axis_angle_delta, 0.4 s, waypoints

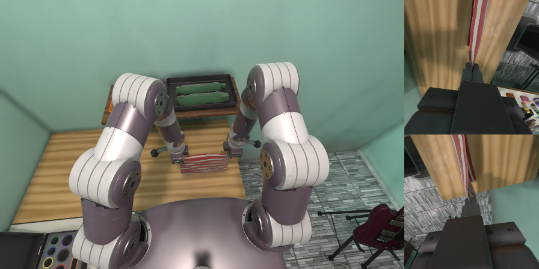R 385 -181 990, 12 0 -99, 99 -1 12, 2. L 381 61 987, 8 1 -100, -100 0 -8, 6. Base. Head -6 56. Camera 14 -8 1731, 55 -6 -83, -10 -99 0

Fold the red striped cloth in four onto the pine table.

right position: -3.8 0.0 -2.8; rotation: -0.04 1.00 0.00 6.2; gripper: 0.3
left position: -3.8 0.0 -2.7; rotation: -0.10 1.00 0.01 4.4; gripper: 0.0
base: 0.0 0.0 0.0
head: 0.1 0.0
